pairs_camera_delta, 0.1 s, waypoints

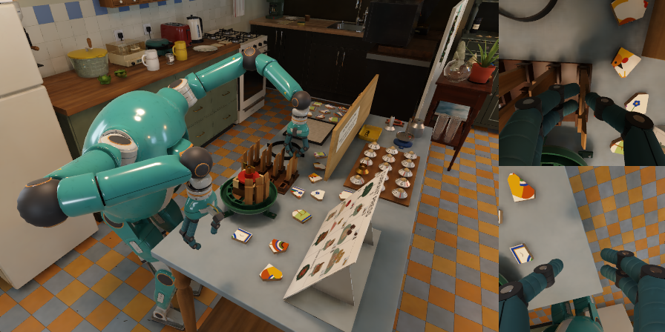R -119 186 820, -1 83 56, -71 39 -59, 45, tips 0 -32 145, 12 31 147, -12 31 147. L 194 -55 1296, -1 82 57, 86 30 -41, 7, tips 0 13 145, 12 -11 147, -12 -12 147. Base. Camera 803, 1 -82 -57

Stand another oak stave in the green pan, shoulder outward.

R: position x=+0 y=-1 z=+0 rotation rx=-0.5 ry=-0.4 rz=+0.7 grip=+1 thumb thumb_x=+0 thumb_y=+1 thumb_z=+0 index index_x=+0 index_y=+0 index_z=+0 middle middle_x=+0 middle_y=+0 middle_z=+0 | L: position x=+0 y=-2 z=-1 grip=-7 thumb thumb_x=+0 thumb_y=-5 thumb_z=+0 index index_x=+0 index_y=+6 index_z=+0 middle middle_x=+0 middle_y=+5 middle_z=+0 | base forward=+0 left=+0 turn_left=+0.1
